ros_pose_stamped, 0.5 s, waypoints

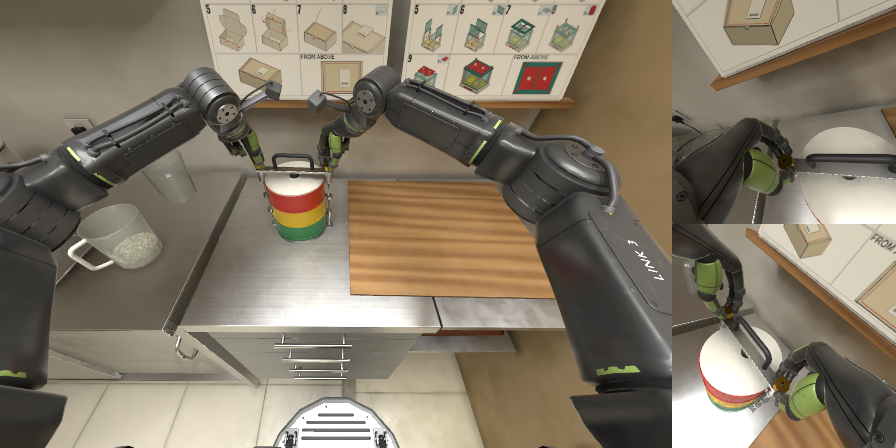R 621 20 223, -8 17 -98, 92 40 0, 16, tips 15 33 123, 24 63 124, 5 64 124, -10 40 61, -21 40 56. L 632 197 226, 8 -18 -98, -91 -42 0, 15, tips 16 -33 123, 23 -62 124, 5 -64 124, -10 -40 63, -21 -40 57. Base. Head 0 46. Camera 106 1 544, 69 0 -72, 0 -100 0
right_pose: {position: {x: 0.6213, y: 0.0198, z: 0.2233}, orientation: {x: -0.544, y: -0.834, z: -0.051, w: 0.081}}
right_gripper: {position: 0.0159}
right_thumb: {thumb_x: 0.0146, thumb_y: 0.0326, thumb_z: 0.1229}
right_index: {index_x: 0.0239, index_y: 0.0634, index_z: 0.1244}
right_middle: {middle_x: 0.0054, middle_y: 0.0637, middle_z: 0.1239}
right_ring: {ring_x: -0.0095, ring_y: 0.0404, ring_z: 0.0612}
right_little: {little_x: -0.0208, little_y: 0.0399, little_z: 0.0555}
left_pose: {position: {x: 0.6317, y: 0.1966, z: 0.2259}, orientation: {x: 0.838, y: -0.537, z: 0.082, w: 0.052}}
left_gripper: {position: 0.0155}
left_thumb: {thumb_x: 0.0164, thumb_y: -0.0329, thumb_z: 0.1233}
left_index: {index_x: 0.0233, index_y: -0.0624, index_z: 0.1245}
left_middle: {middle_x: 0.0055, middle_y: -0.0643, middle_z: 0.1244}
left_ring: {ring_x: -0.0098, ring_y: -0.0401, ring_z: 0.0631}
left_little: {little_x: -0.0213, little_y: -0.0395, little_z: 0.0567}
base: {forward: 0.0000, left: 0.0000, turn_left: 0.000}
head: {pan: 0.000, tilt: 0.800}

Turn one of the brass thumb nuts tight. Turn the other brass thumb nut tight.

right_pose: {position: {x: 0.6193, y: 0.0218, z: 0.2253}, orientation: {x: -0.847, y: -0.522, z: -0.084, w: 0.053}}
right_gripper: {position: 0.0011}
right_thumb: {thumb_x: 0.0177, thumb_y: 0.0589, thumb_z: 0.1120}
right_index: {index_x: 0.0214, index_y: 0.0493, index_z: 0.1194}
right_middle: {middle_x: 0.0056, middle_y: 0.0505, middle_z: 0.1188}
right_ring: {ring_x: -0.0095, ring_y: 0.0414, ring_z: 0.0573}
right_little: {little_x: -0.0211, little_y: 0.0409, little_z: 0.0520}
left_pose: {position: {x: 0.6297, y: 0.1986, z: 0.2259}, orientation: {x: 0.527, y: -0.844, z: 0.053, w: 0.084}}
left_gripper: {position: 0.0005}
left_thumb: {thumb_x: 0.0166, thumb_y: -0.0550, thumb_z: 0.1143}
left_index: {index_x: 0.0213, index_y: -0.0513, index_z: 0.1205}
left_middle: {middle_x: 0.0061, middle_y: -0.0521, middle_z: 0.1192}
left_ring: {ring_x: -0.0098, ring_y: -0.0403, ring_z: 0.0584}
left_little: {little_x: -0.0209, little_y: -0.0403, little_z: 0.0535}
base: {forward: 0.0000, left: -0.0002, turn_left: -0.001}
